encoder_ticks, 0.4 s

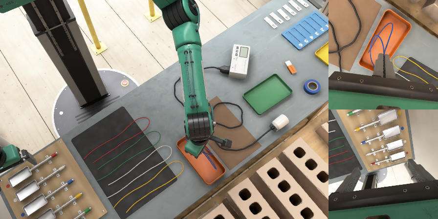R joints 20 42 -33 111 47 -101 39, 487 -296 253, 0 0 -100, 0 -100 0, 110. L joints 36 22 -42 62 34 -79 52, 664 265 113, 7 4 -100, 48 -88 0, 2. Torso joints 944. Base. Camera 947 32 1252, -38 16 -91, 46 89 -4
2272,2530,1677,3309,2580,897,2487,110,2456,2293,1575,2759,2436,1147,2636,2,944,0,0,2048

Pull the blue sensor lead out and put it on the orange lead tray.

2272,2530,1677,3309,2580,897,2487,110,2461,2250,1552,2628,2441,1254,2515,0,945,0,0,2048
